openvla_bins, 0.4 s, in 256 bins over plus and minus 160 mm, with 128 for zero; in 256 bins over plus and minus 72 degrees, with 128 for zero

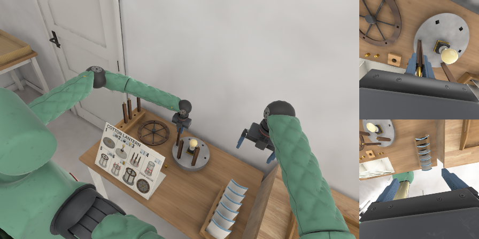R 283 126 796, -12 68 73, 86 43 -26, 110. L 2 72 1338, -11 68 72, 89 39 -22, 15. Base. Camera 1981, 11 -68 -73

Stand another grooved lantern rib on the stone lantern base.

128 128 128 128 128 128 255 128 129 127 128 127 129 84 128 128 128
